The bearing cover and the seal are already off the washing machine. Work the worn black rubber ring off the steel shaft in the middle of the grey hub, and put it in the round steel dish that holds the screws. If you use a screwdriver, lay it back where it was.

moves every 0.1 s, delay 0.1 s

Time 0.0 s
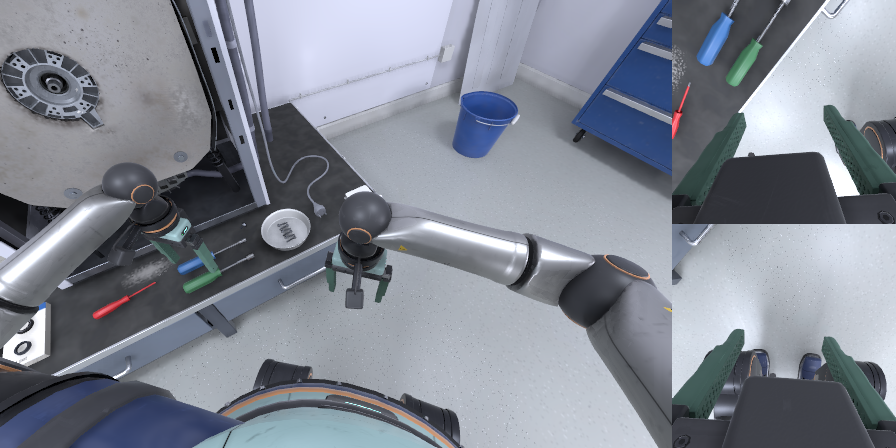C553 R512627310500600500597500476080e579572287 L426631326500600500597500476080e389583267 E514553

hold
E510497
E535490
E568481
E593474
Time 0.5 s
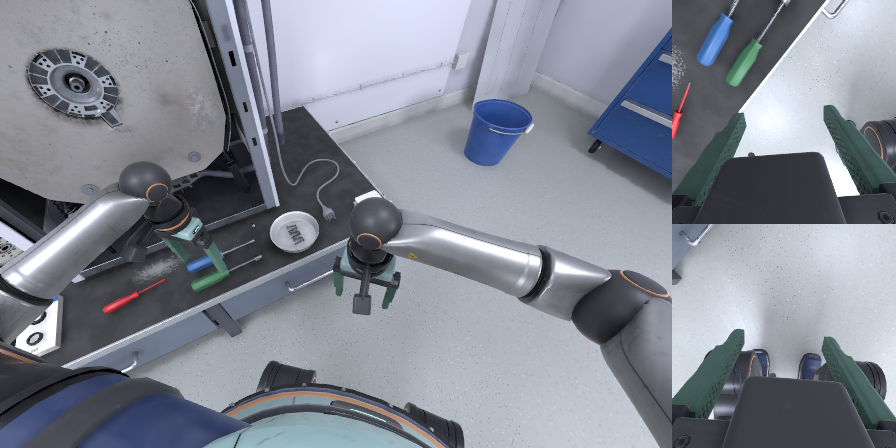C551 R518627309500600500595500468080e583572280 L433631331500600500595500469080e392583275 E519551

E601471
E586475
E556484
hold
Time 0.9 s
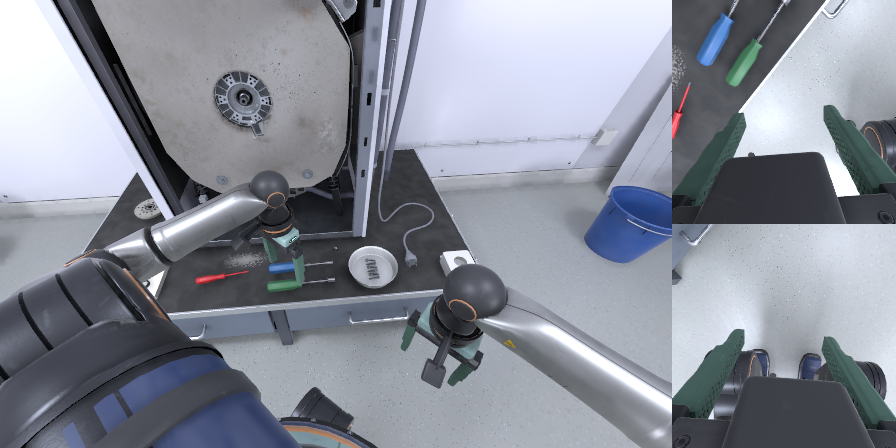C545 R546629295500600500575500434080e595574244 L477633348499600500576500434080e417585313 E541545

hold
hold
hold
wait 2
L490503504501502499462
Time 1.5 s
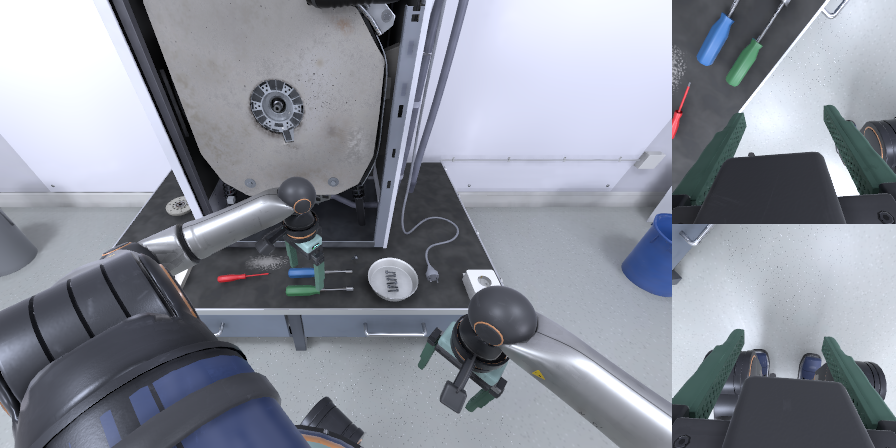C544 R550630292500600500571500430080e595575238 L484634349499600500571500430080e422585318 E545544

L478506509502505498500
L466509514503508497500
L460511517504509497500
L456512518504510497500
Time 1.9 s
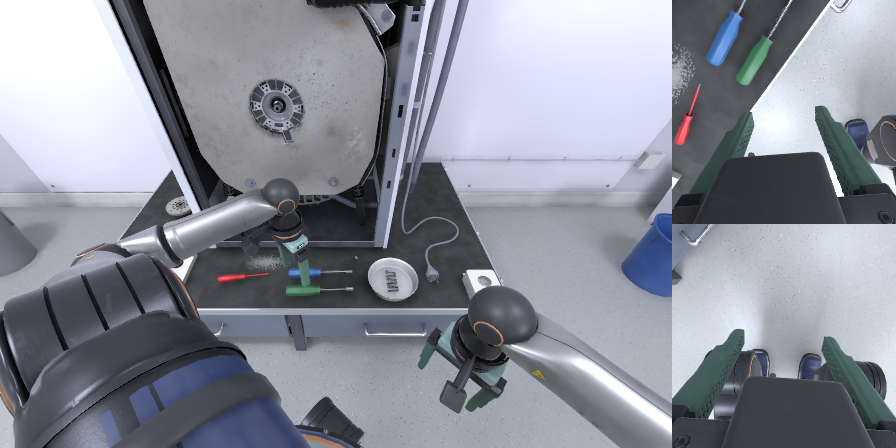C544 R550630292500600500571500430080e595575238 L475636353502600502566500425059e414582313 E545544

L453512519504511497500
L452512519505511497500
L453512518505511497500
L453513519505511497500
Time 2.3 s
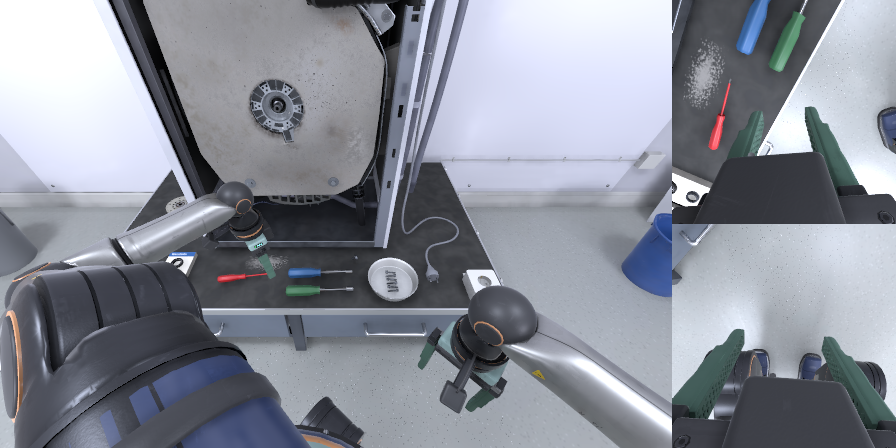C544 R550630292500600500571500430080e595575238 L453642361509599508552502415042e404580299 E545544

L454513519505511497500
L454514518504511497500
L454516519504511497500
L457520520505510497500
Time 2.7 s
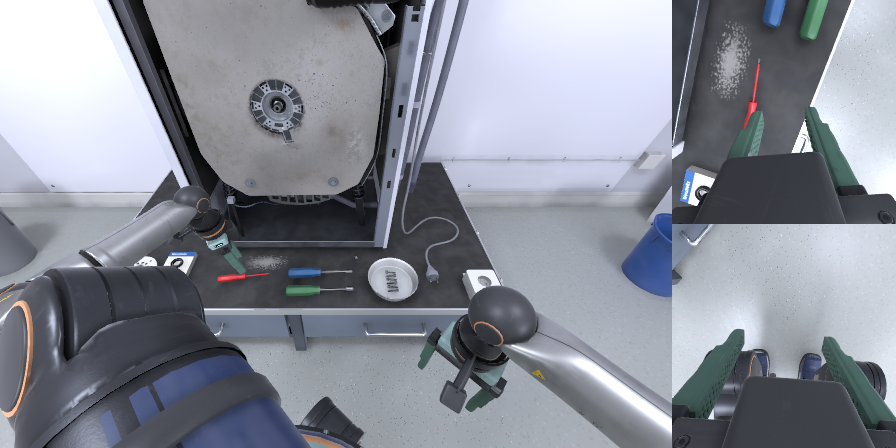C544 R550630292500600500571500430080e595575238 L435647368515598511540505408042e402580295 E545544

L461523520505510497500
L467530519505511497500
L476536518505511497500
L489535513504509498500
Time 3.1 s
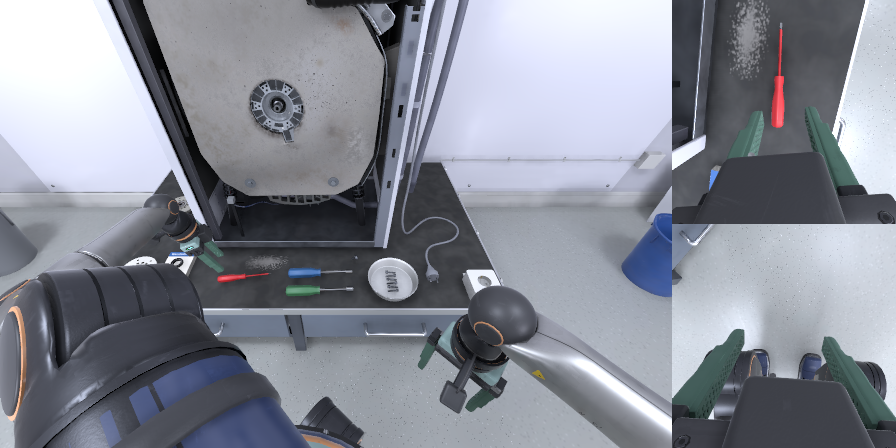C544 R550630292500600500571500430080e596575238 L418657376523596514525508404042e405582299 E545544

L500529508503506499500
L503517504502504500500
hold
hold
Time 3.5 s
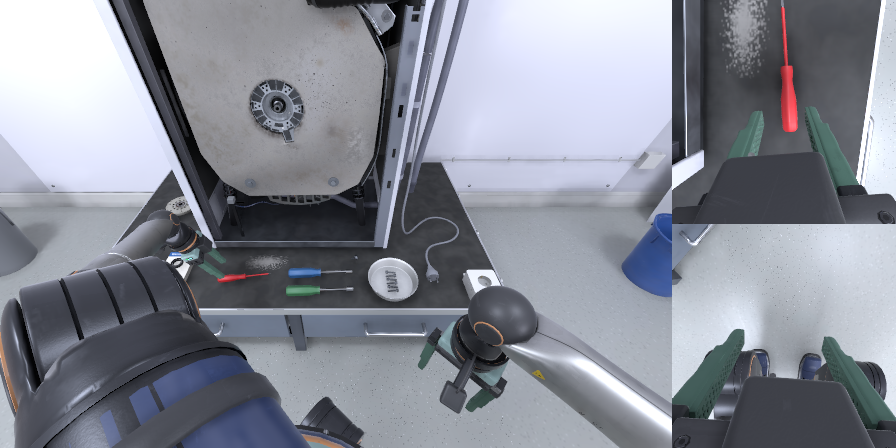C544 R550630292500600500571500430080e596575238 L415669380527595516516512402042e413586306 E545544

hold
L502508499500500500493
L504517498
L506523499
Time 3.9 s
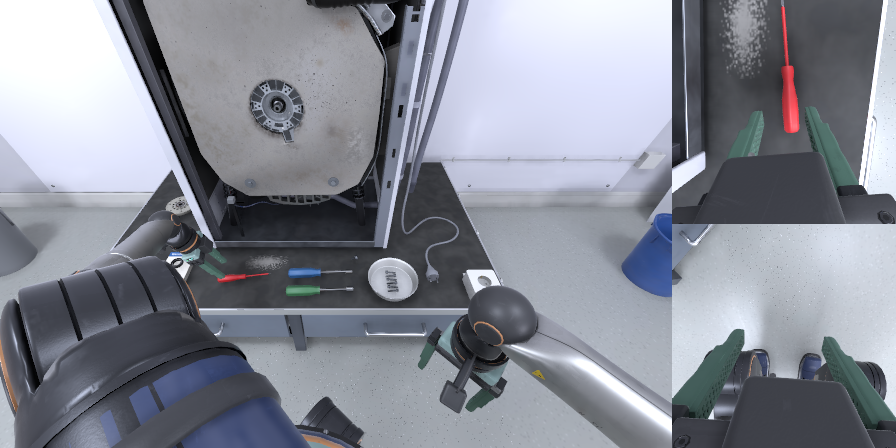C544 R550630292500600500571500430080e595575238 L416671380527595516515512402042e413587306 E545544

L506522501
L505518502
L503513502500500500465
L502507501
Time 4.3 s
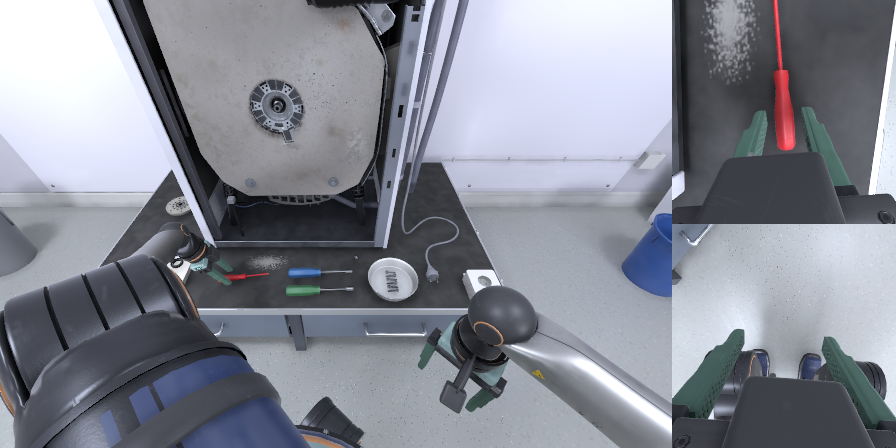C544 R550630292500600500571500430080e595575238 L418680380527595516515512402035e419590309 E545544

L501503500
hold
hold
L501489498500499499500
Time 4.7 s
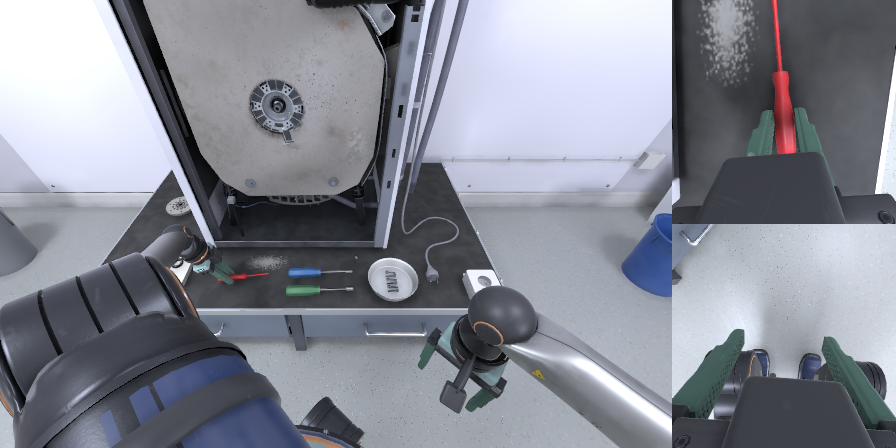C544 R550630292500600500571500430080e595575238 L419681380527595516515512402020e421591311 E545544

L502475497499498498500
L505462496496494495500
L509457496494489491500
L513456496493487488500
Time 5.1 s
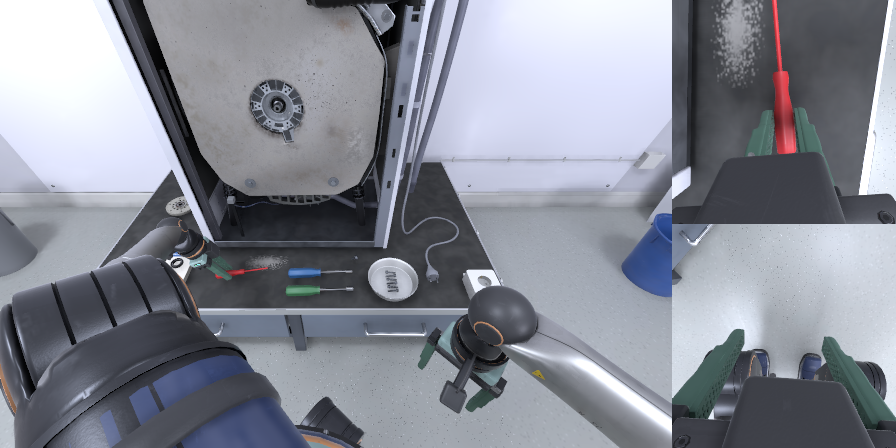C544 R550630292500600500571500430080e595575238 L420672379530594515520509402020e414588306 E545544

L515458496492487488500
L516458496492487488500
L517459496492487488500
L518459497492486488500
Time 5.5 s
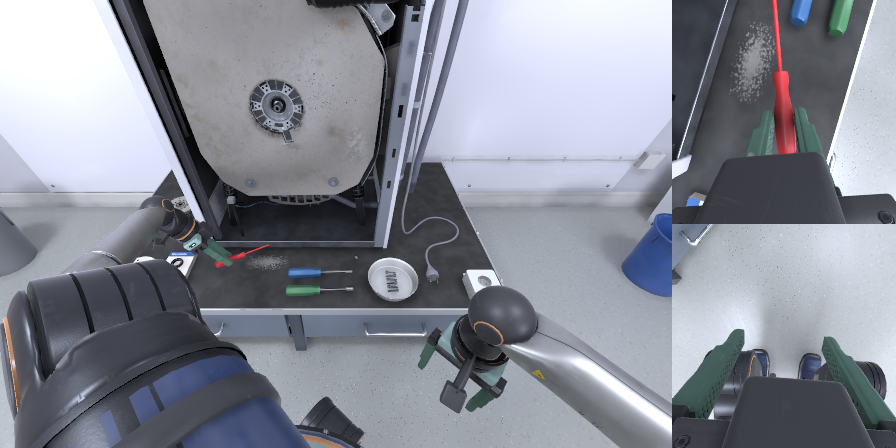C544 R550630292500600500571500430080e595575238 L426653378542590513540495408020e408584301 E545544

L518460498492486488500
L519460498492487488500e494495494
L520460498492487488500
L520460498492486489500
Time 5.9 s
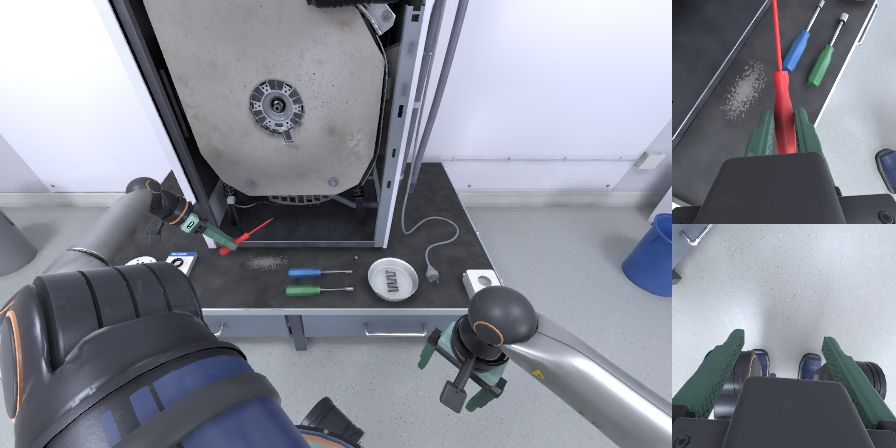C544 R550630292500600500571500430080e595575238 L435634377556582514557474422020e405582297 E545544

L520460498492486489500
L520460498493487488500
L519460498493487488500
L519460499492486488500
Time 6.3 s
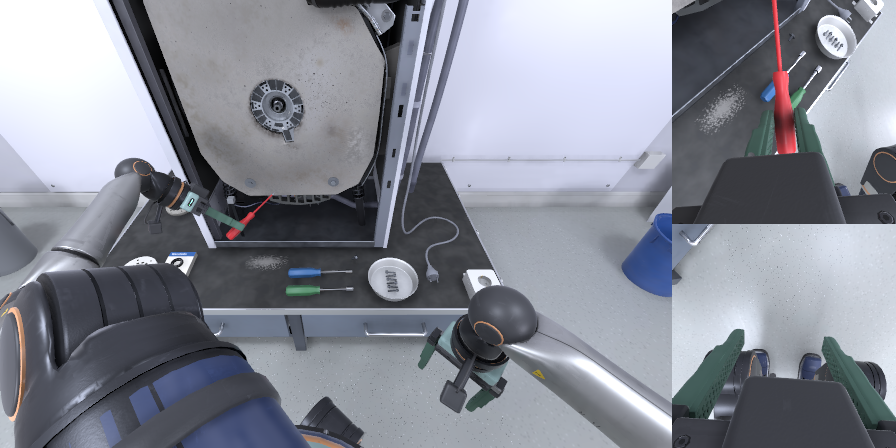C544 R550630292500600500571500430080e595575238 L443616376565574518566457439020e404583295 E545544

L520459499492486488500
L520459499492487488500e499499497
L519460499492487489500
L519460499492486489500
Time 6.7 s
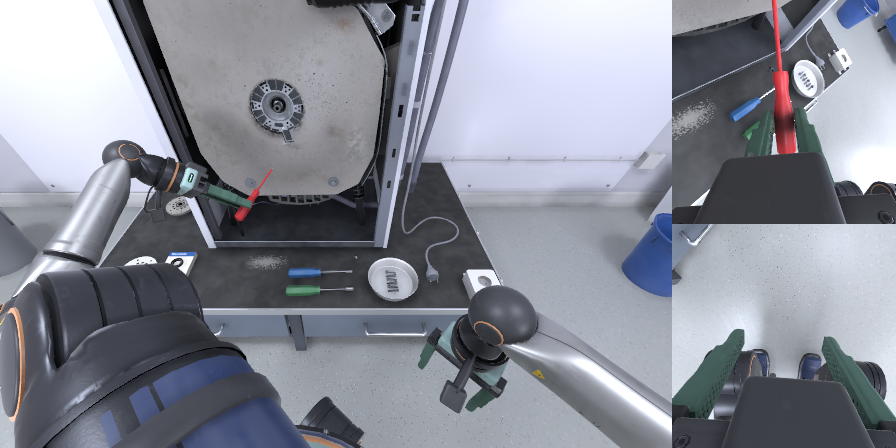C544 R550630292500600500571500430080e595575238 L451601376572565524568441456020e404583294 E545544

L519460500493486488500
L518459501493486488500
L518460502492487488500
L518460503492487488500
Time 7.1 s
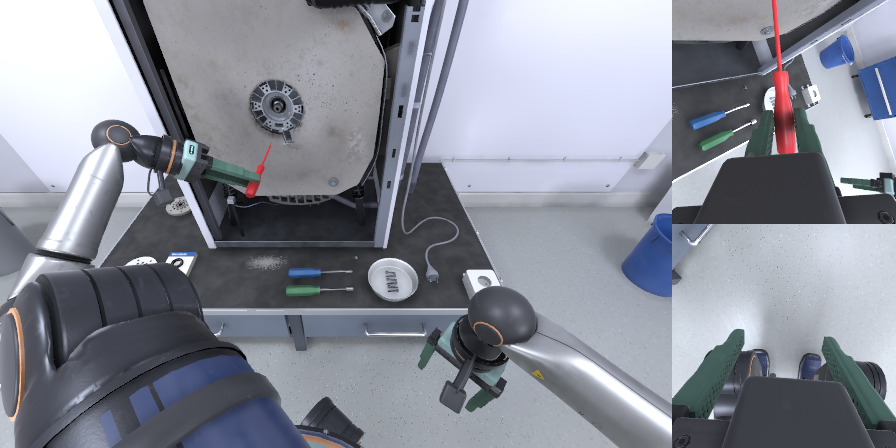C544 R550630292500600500571500430080e595575238 L460581376576555535563425480020e404583295 E545544

L517461506493486489500
L514467512493487490500e498490511
L511476515494490491500e498489512
L506487511497494495500
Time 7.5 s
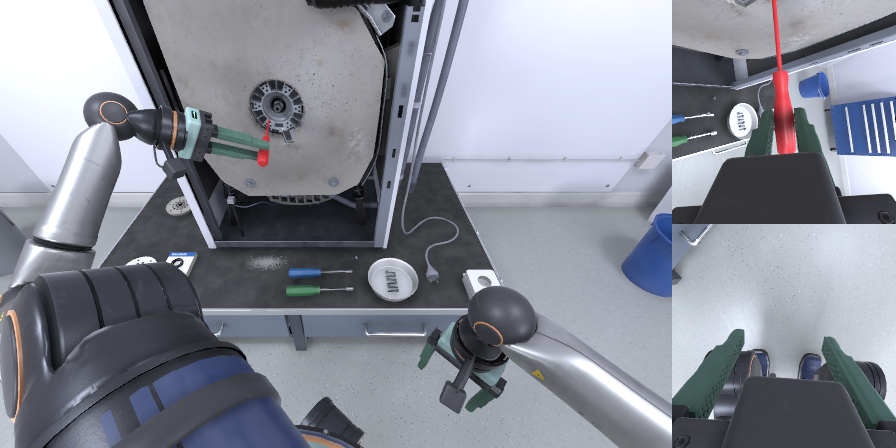C544 R550630292500600500571500430080e595575238 L467566380576547544553415500020e404579299 E545544

hold
hold
hold
hold
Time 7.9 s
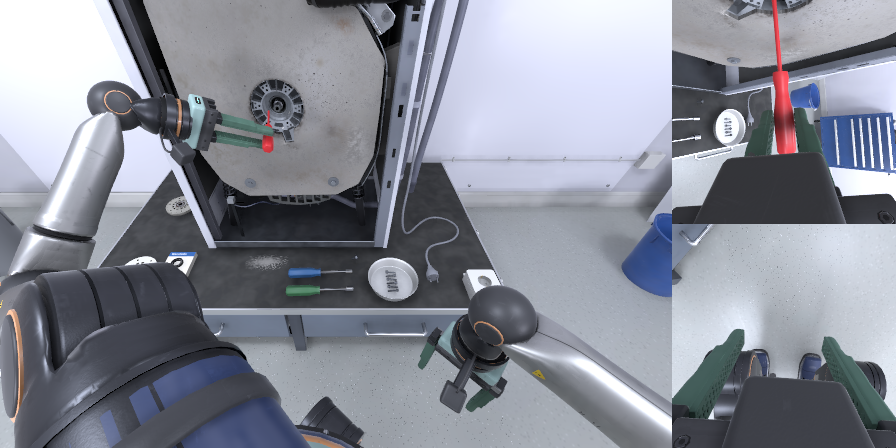C544 R550630292500600500571500430080e595575238 L468564382576546546550413503020e404578300 E545544

L500501506
L500501513500500499500
L500500517
L500500517
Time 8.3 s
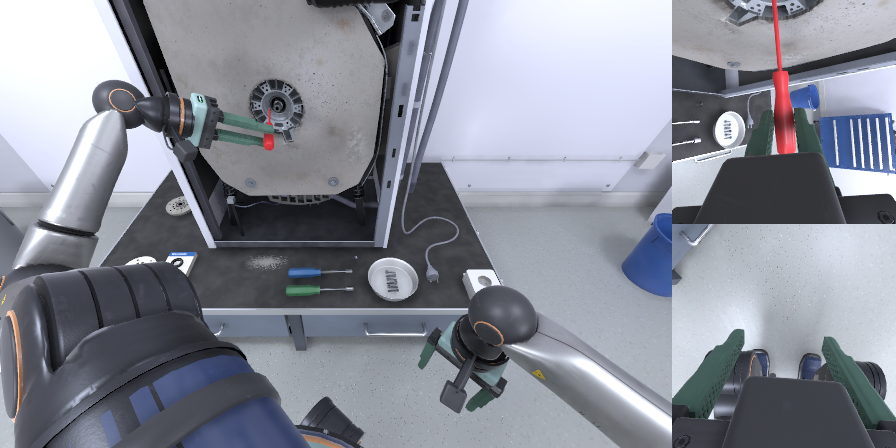C544 R550630292500600500571500430080e596575238 L468564387577545546549413503020e404577303 E545544

L500500514
L500500510
L500500505
L500500502
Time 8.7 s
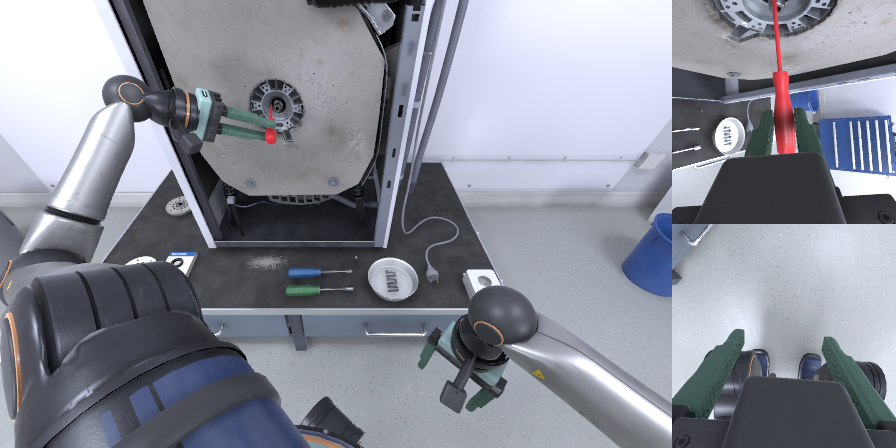C544 R550630292500600500571500430080e596575238 L468564391577545546549413503020e405575305 E545544

hold
hold
L502500504500499500500
L503501509
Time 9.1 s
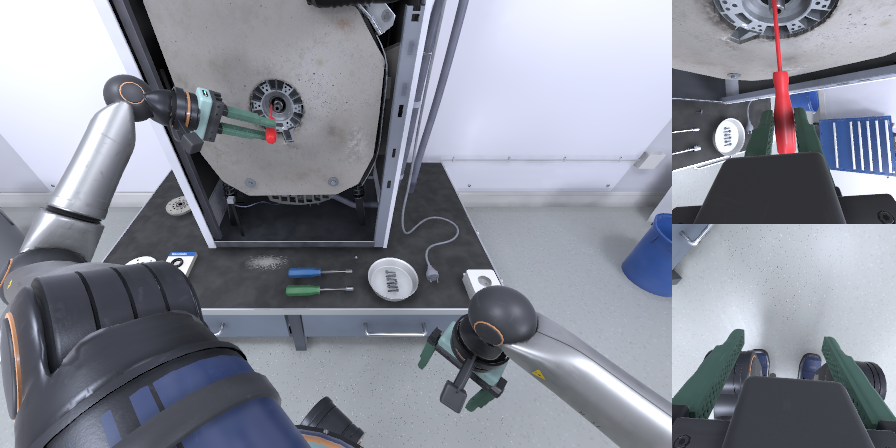C544 R550630292500600500571500430080e595575238 L468564391576545546549413503020e405575306 E545544

L501500510500499501500
L499500509
L499499508
L499499507
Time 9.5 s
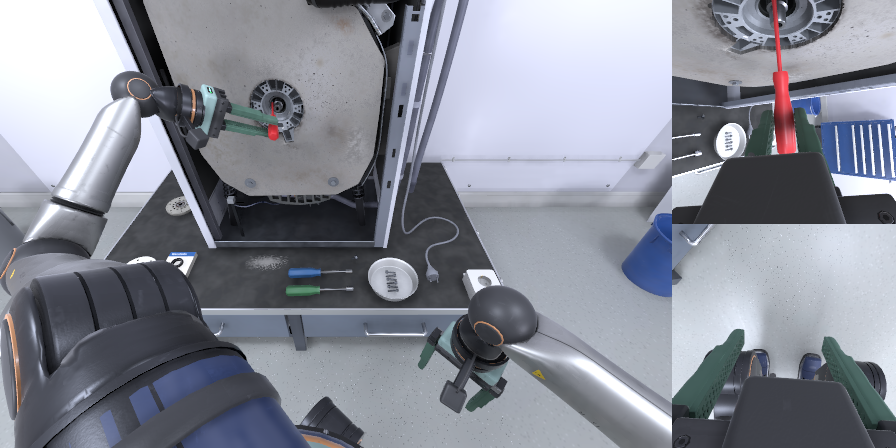C544 R550630292500600500571500430080e595575238 L468564396575546547550414504020e405573308 E545544

L498498506499501499500
L497499505499502499500
L496499503499503500500
L496498502499504500500
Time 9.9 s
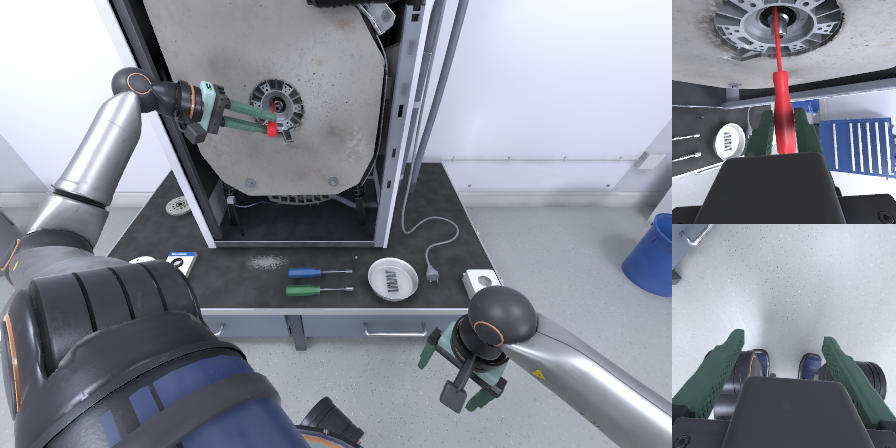C544 R550630292500600500571500430080e595575238 L467564398577546545549413504020e406571310 E545544

L494497501498506500500
L492497501497507500500
L492496501497508501500
L493497501497508501500
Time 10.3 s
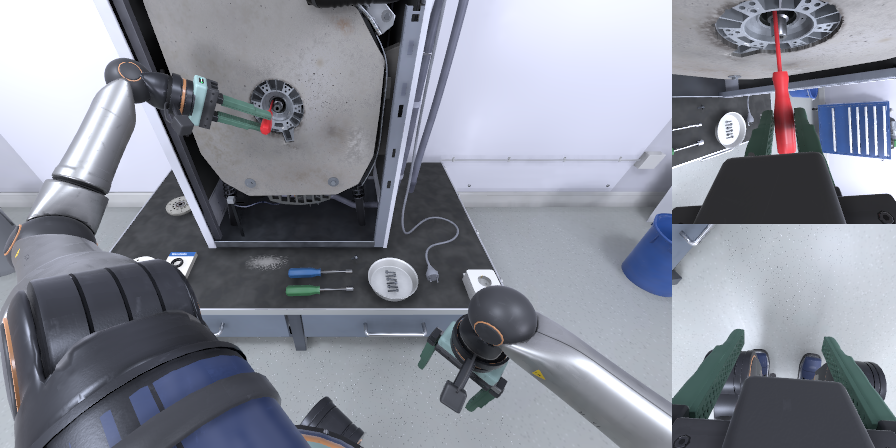C544 R550630292500600500571500430080e595575238 L464563398581547535550413502020e407568314 E545544

L496498501
L498499500500501500500
L499499498500501500500
L499499497
L499499496
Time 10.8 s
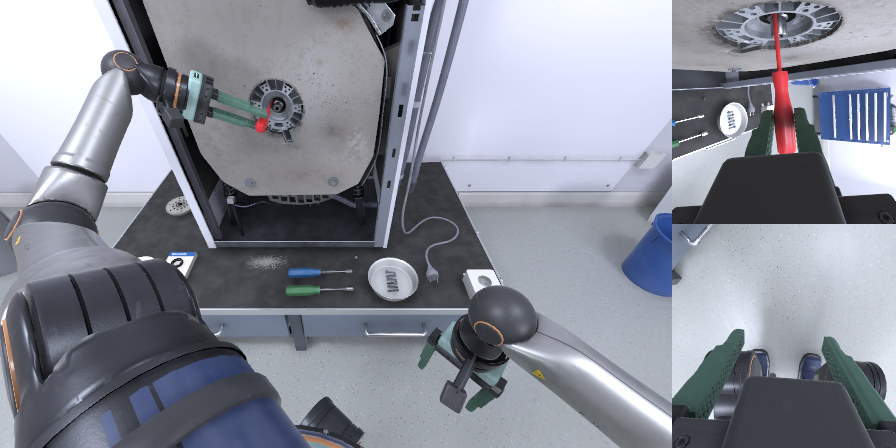C544 R550630292500600500571500430080e595575238 L463562397583549528550414501020e407564316 E545544

hold
hold
hold
L505502503502494500500
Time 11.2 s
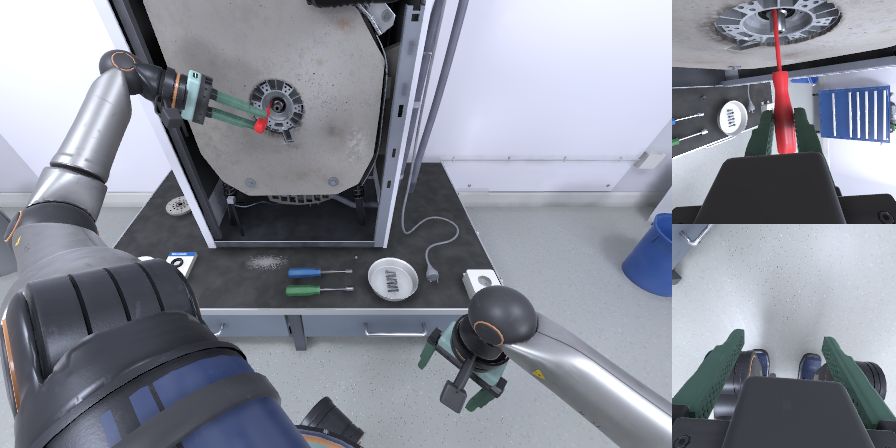C544 R550630292500600500571500430080e595575238 L462562397583549528550414501020e407564316 E545544

L508504505504490500500
L502502503501498499500
L494498501496508499500
L494497501496508500500
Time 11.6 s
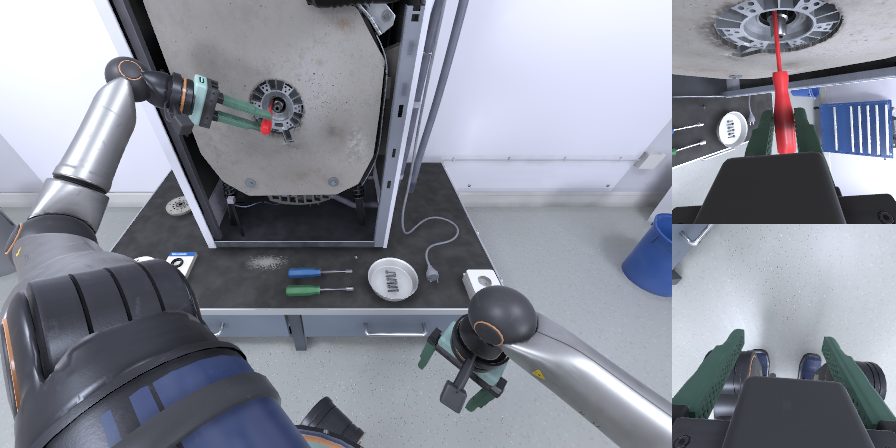C544 R550630292500600500571500430080e596575238 L464563398582547532550413502020e407565316 E545544

hold
hold
L500500501
L500500499500501500500
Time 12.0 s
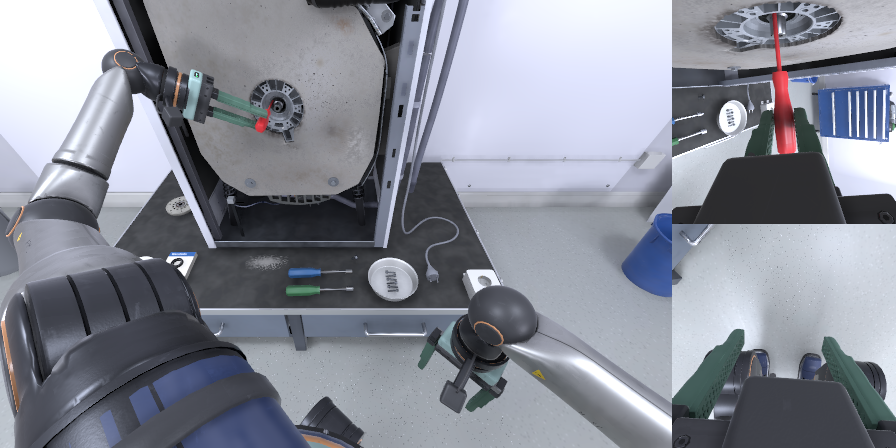C544 R550630292500600500571500430080e595575238 L463562398583549527550414501020e408563317 E545544

L498500493499503500500
L497499487498505500500e498498498
L498499489498504500500
hold
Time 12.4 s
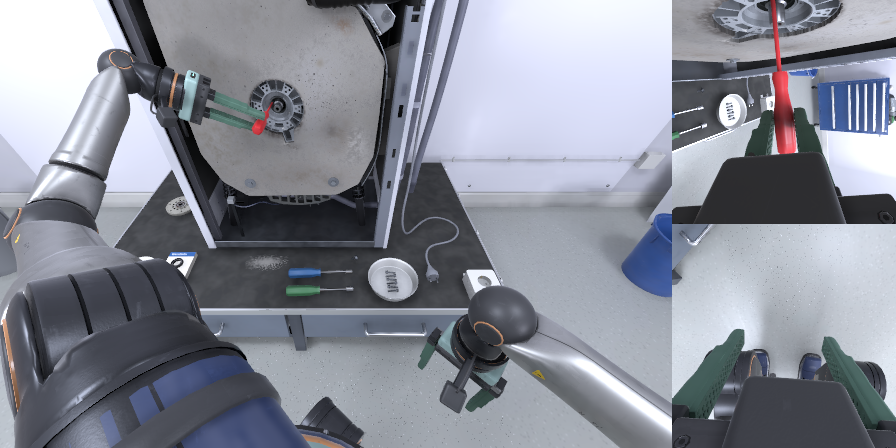C544 R550630292500600500571500430080e596575238 L462562394584549523550414501020e407563317 E545544

hold
L500499500
L500500500501499500500
L504502502503493500500
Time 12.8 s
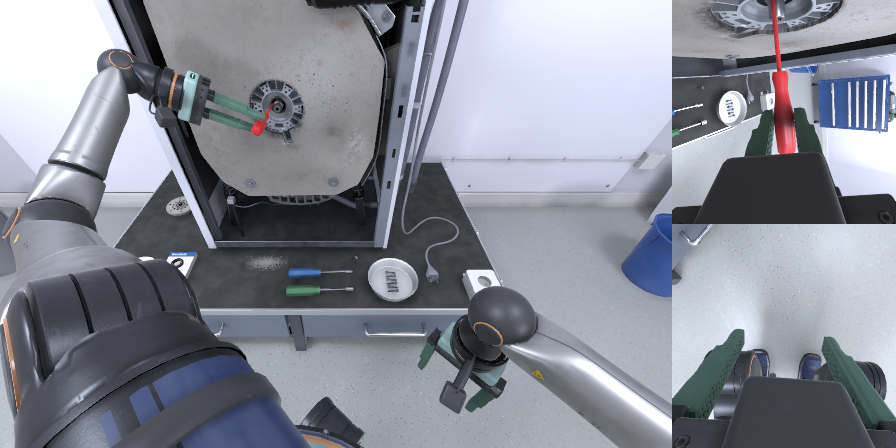C544 R550630292500600500571500430080e595575238 L462562394584549522550414501020e407563317 E545544

L507504503504488500500
L505502502503492499500
L499500502501499499500
L494498502497507500500
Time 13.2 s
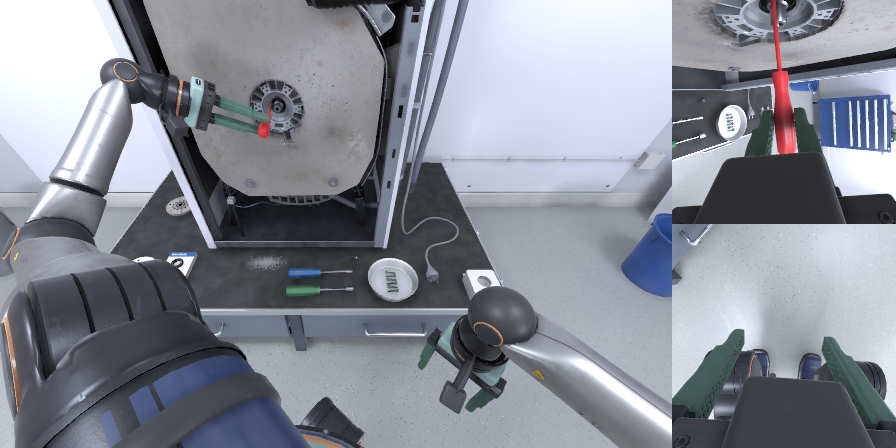C544 R550630292500600500571500430080e595575238 L464563395582548532550413502020e406568313 E545544

L492496501495511500500
L495497501497508500500
hold
hold
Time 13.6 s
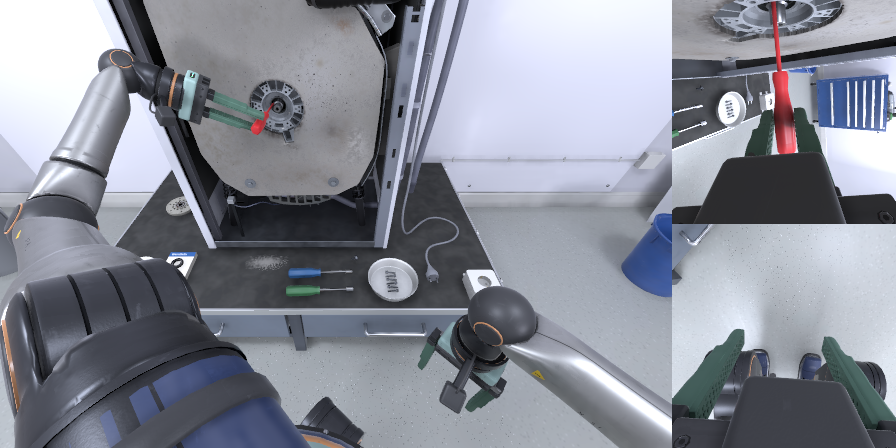C544 R550630292500600500571500430080e595575238 L462562395585549521550413501020e408562318 E545544

L498499494499503500500
L497499489498505500500
L498499492
hold
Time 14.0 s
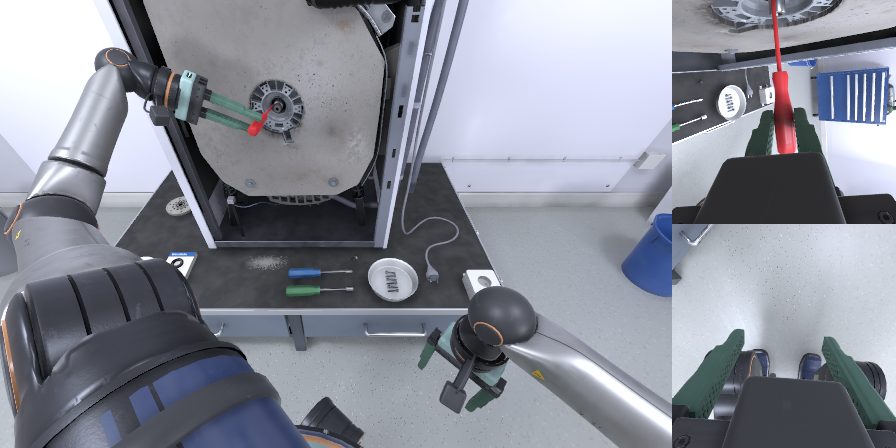C544 R550630292500600500571500430080e595575238 L461562392585549517550413500020e408562318 E545544

L500500499500501500500
hold
L501500500500500500500
L502501502502495500500
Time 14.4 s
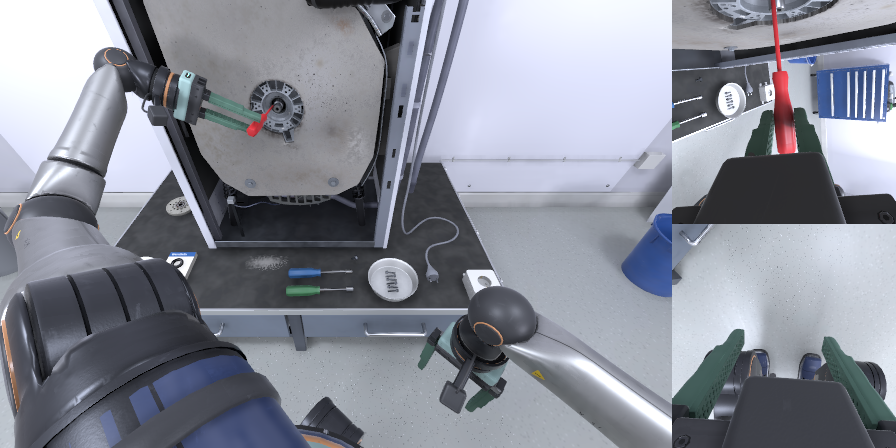C544 R550630292500600500571500430080e595575238 L461562392585549516550413500020e408562318 E545544

L503502502504491500500
L502502503503492500500
L500500502500498500500
L498499502498505500500
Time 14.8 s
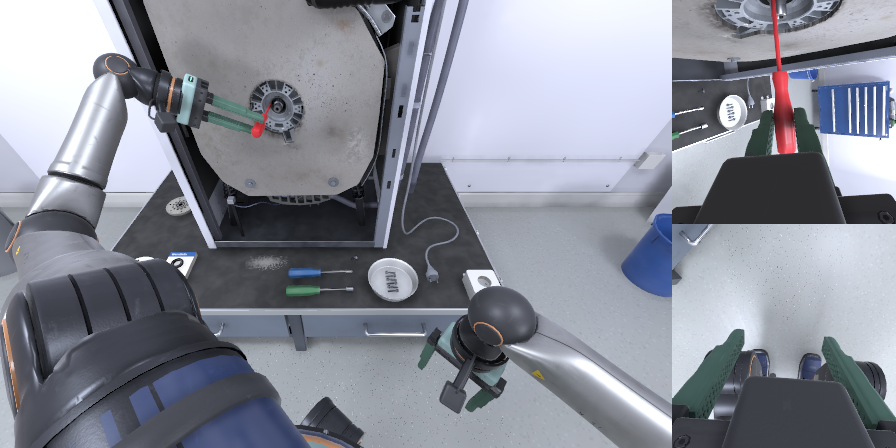C544 R550630292500600500571500430080e595575238 L462562393583549526550414501020e407567315 E545544

L496498502496509500500
L497498501497507500500
hold
hold
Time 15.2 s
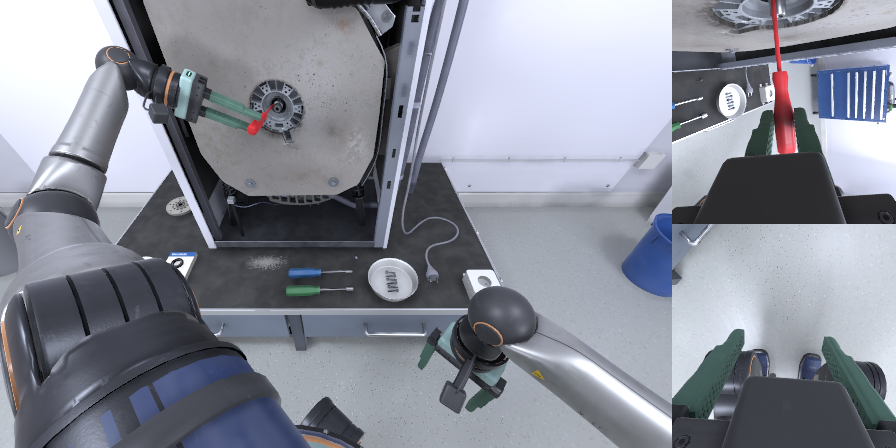C544 R550630292500600500571500430080e595575238 L460562394585549516550413500020e408561319 E545544

L499500494499503500500
L497499490498506500500
L498499492498505500500
hold
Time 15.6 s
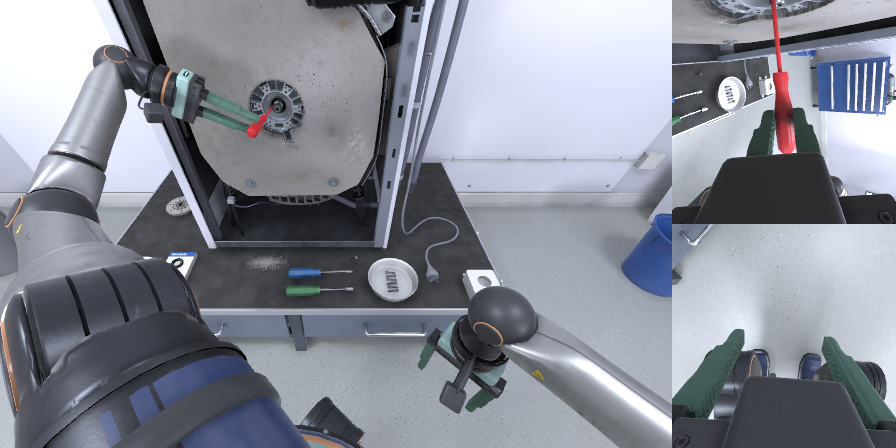C544 R550630292500600500571500430080e595575238 L460562391586550511550413499018e408561319 E545544

hold
hold
L499500499501498500500
L498499498503495500500
L500500496503493500500e494515486
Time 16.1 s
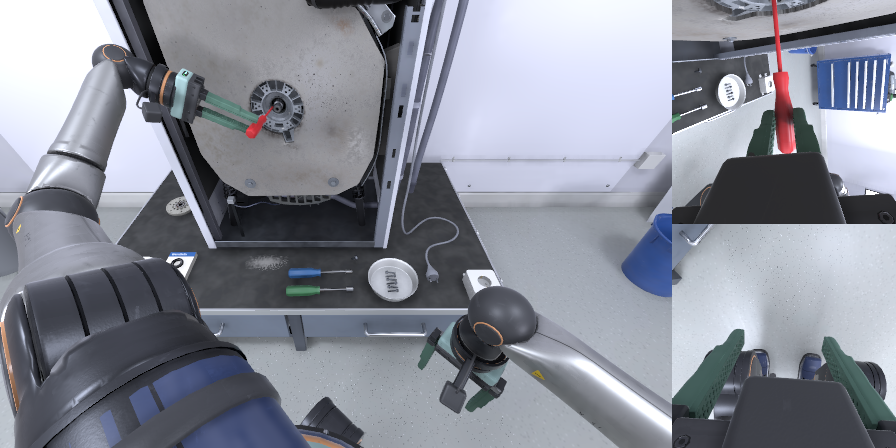C544 R550630292500600500571500430080e595575238 L459562390586550512550414499018e408561319 E545544

L503502492502493500500
L505502489502494499500
L506502487503494499500
L504501491
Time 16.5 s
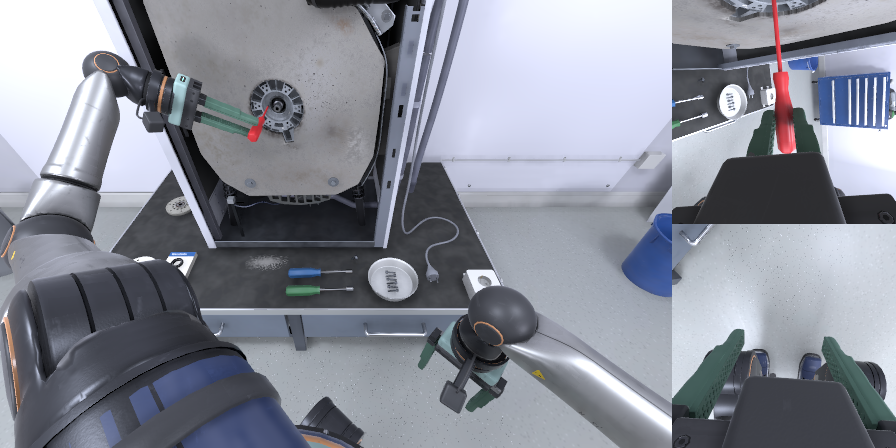C544 R550630292500600500571500430080e595575238 L460562387584549523550414501018e406568313 E545544

hold
L500500500
hold
L501500500500499500500
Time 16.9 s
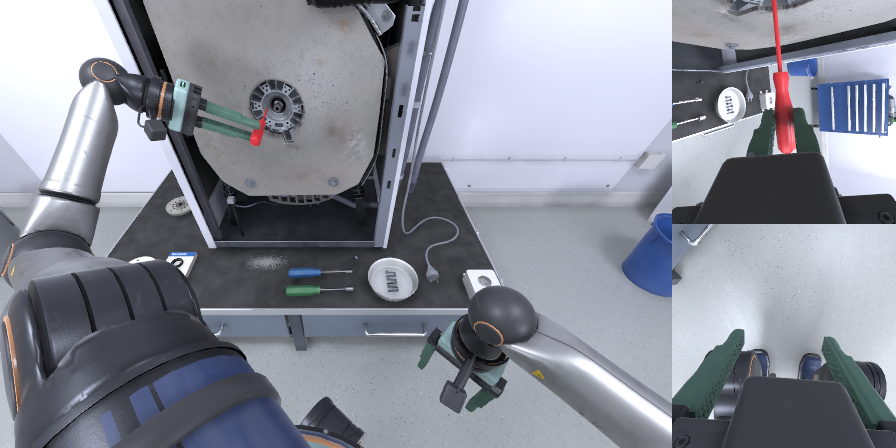C544 R550630292500600500571500430080e595575238 L461562385584548526550413501018e406571310 E545544

L505502502500496500500
L510503505499492500500
L512504508499491500500
L510503511499491500500
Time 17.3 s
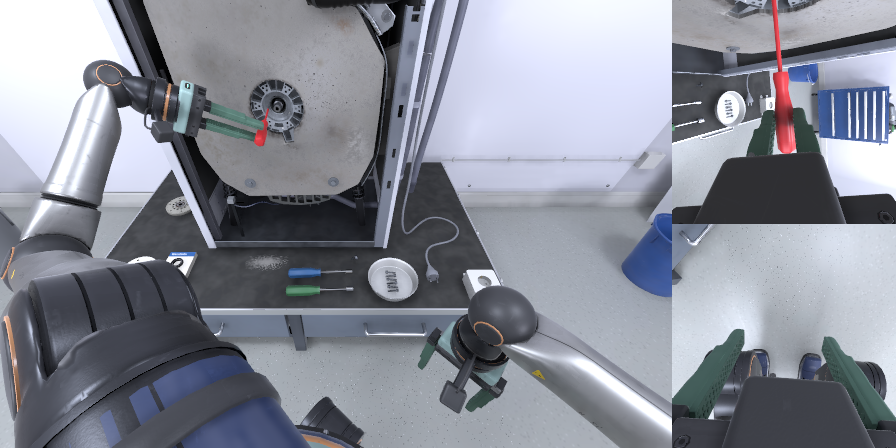C544 R550630292500600500571500430080e595575238 L464563386582549531550413504018e405572309 E545544

L506502511500494500500
L503500509
L501500505
hold
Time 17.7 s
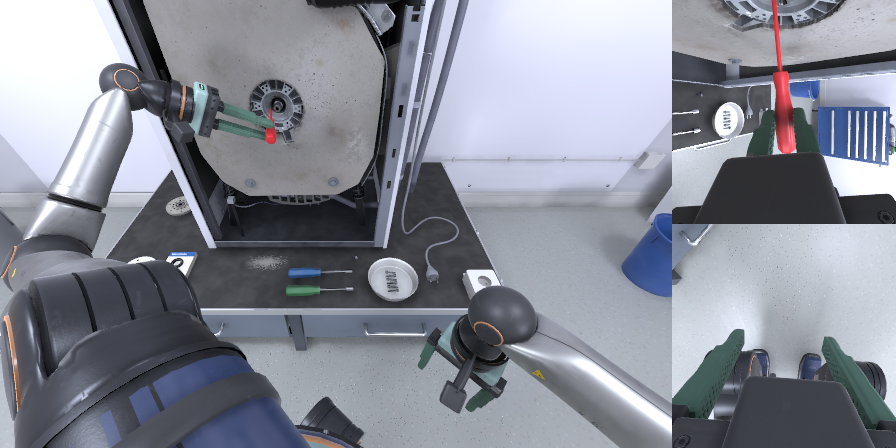C544 R550630292500600500571500430080e595575238 L467564390579549537549414509018e406572309 E545544

L500500500
hold
L500500501
L501499504
L503499508500499500500
